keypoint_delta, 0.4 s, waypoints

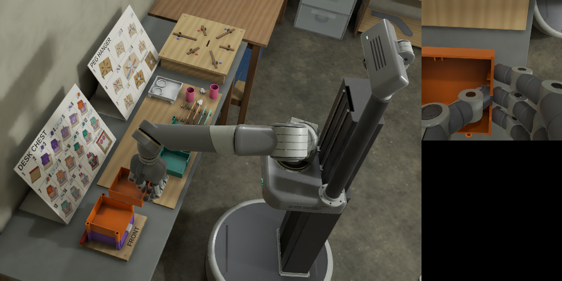R -80 1398 927, -3 100 1, 95 4 -30, 0, tips 0 -10 175, 30 9 178, 0 9 178, -30 9 178. Base. Camera 1608, 7 77 63, 100 -9 0

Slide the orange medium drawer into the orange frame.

R452467441490500501498501498t500533479i500483492m500481491r500483492 B500500500
